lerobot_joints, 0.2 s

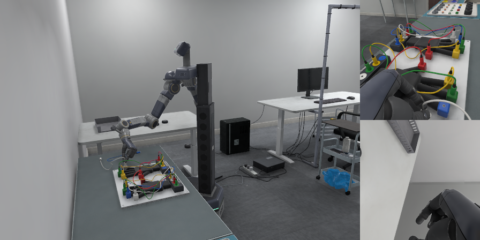R joints 94 42 -37 136 50 -105 -42, 322 -447 1074, 20 -61 -77, 95 31 1, 12, tips 15 28 124, 15 65 126, 6 44 74, -10 40 67, -21 39 60. L joints 50 41 34 59 -62 -70 109, 170 774 835, 9 51 -86, 99 -17 0, 0, tips 16 -38 124, 17 -54 126, 6 -45 63, -10 -42 56, -22 -42 51. Torso joints 580. Base. Camera -679 2016 1451, 35 -90 -25, -93 -35 -4
{"right_j1.pos": 93.7, "right_j2.pos": 42.5, "right_j3.pos": -36.8, "right_j4.pos": 136.0, "right_j5.pos": 49.7, "right_j6.pos": -104.9, "right_j7.pos": -42.0, "right_grip.pos": 12, "right_thumb_x.pos": 15.0, "right_thumb_y.pos": 27.8, "right_thumb_z.pos": 124.3, "right_index_x.pos": 15.4, "right_index_y.pos": 65.0, "right_index_z.pos": 125.6, "right_middle_x.pos": 6.2, "right_middle_y.pos": 44.2, "right_middle_z.pos": 74.5, "right_ring_x.pos": -10.1, "right_ring_y.pos": 40.1, "right_ring_z.pos": 66.6, "right_little_x.pos": -21.2, "right_little_y.pos": 38.8, "right_little_z.pos": 59.5, "left_j1.pos": 50.0, "left_j2.pos": 41.2, "left_j3.pos": 33.6, "left_j4.pos": 58.6, "left_j5.pos": -62.3, "left_j6.pos": -70.3, "left_j7.pos": 108.6, "left_grip.pos": 0, "left_thumb_x.pos": 16.2, "left_thumb_y.pos": -38.2, "left_thumb_z.pos": 124.5, "left_index_x.pos": 17.5, "left_index_y.pos": -53.6, "left_index_z.pos": 126.1, "left_middle_x.pos": 6.3, "left_middle_y.pos": -44.9, "left_middle_z.pos": 63.1, "left_ring_x.pos": -10.4, "left_ring_y.pos": -42.3, "left_ring_z.pos": 56.3, "left_little_x.pos": -21.9, "left_little_y.pos": -41.6, "left_little_z.pos": 51.1, "t1.pos": 579.8, "forward.pos": 0.0, "left.pos": 0.0, "turn_left.pos": 0.0}

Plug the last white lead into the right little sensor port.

{"right_j1.pos": 93.7, "right_j2.pos": 42.5, "right_j3.pos": -36.7, "right_j4.pos": 135.9, "right_j5.pos": 49.8, "right_j6.pos": -104.9, "right_j7.pos": -42.0, "right_grip.pos": 12, "right_thumb_x.pos": 15.0, "right_thumb_y.pos": 28.0, "right_thumb_z.pos": 124.3, "right_index_x.pos": 14.5, "right_index_y.pos": 65.4, "right_index_z.pos": 124.9, "right_middle_x.pos": 6.1, "right_middle_y.pos": 44.0, "right_middle_z.pos": 74.2, "right_ring_x.pos": -10.1, "right_ring_y.pos": 40.1, "right_ring_z.pos": 66.3, "right_little_x.pos": -21.0, "right_little_y.pos": 38.7, "right_little_z.pos": 59.5, "left_j1.pos": 49.9, "left_j2.pos": 41.2, "left_j3.pos": 33.6, "left_j4.pos": 59.2, "left_j5.pos": -62.0, "left_j6.pos": -70.4, "left_j7.pos": 107.6, "left_grip.pos": 0, "left_thumb_x.pos": 17.1, "left_thumb_y.pos": -60.8, "left_thumb_z.pos": 115.4, "left_index_x.pos": 20.3, "left_index_y.pos": -30.6, "left_index_z.pos": 115.7, "left_middle_x.pos": 6.3, "left_middle_y.pos": -44.9, "left_middle_z.pos": 63.0, "left_ring_x.pos": -10.6, "left_ring_y.pos": -42.1, "left_ring_z.pos": 56.3, "left_little_x.pos": -21.5, "left_little_y.pos": -41.6, "left_little_z.pos": 51.0, "t1.pos": 579.7, "forward.pos": -0.1, "left.pos": 0.0, "turn_left.pos": 0.0}
